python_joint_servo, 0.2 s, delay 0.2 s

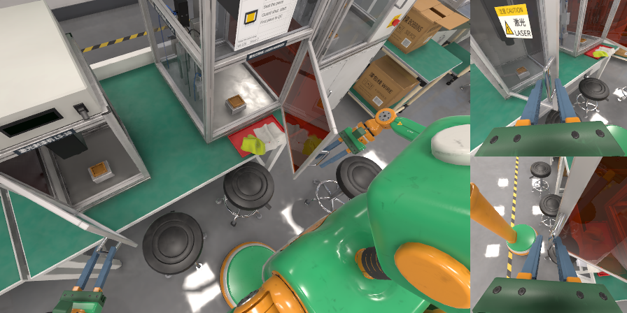R joints 91 99 -112 97 -48 70 -100, 267 -279 981, 10 66 -75, 99 -14 0, 25. L joints -1 56 31 42 115 -87 83, 362 417 993, 76 -54 -37, -58 -81 1, 25. Torso joints 876. Camera 176 216 1663, 33 -32 -89, -54 -84 10
right.servo_j([1.581, 1.729, -1.952, 1.685, -0.836, 1.224, -1.748])
right.gripper.move(0.025)
left.servo_j([-0.019, 0.979, 0.538, 0.738, 2.013, -1.521, 1.448])
left.gripper.move(0.025)
torso.move(0.876)

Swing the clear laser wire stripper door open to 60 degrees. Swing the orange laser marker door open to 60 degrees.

right.servo_j([1.613, 1.764, -1.853, 1.591, -0.843, 1.407, -1.752])
right.gripper.move(0.040)
left.servo_j([-0.157, 1.039, 0.676, 0.780, 2.059, -1.585, 1.500])
left.gripper.move(0.040)
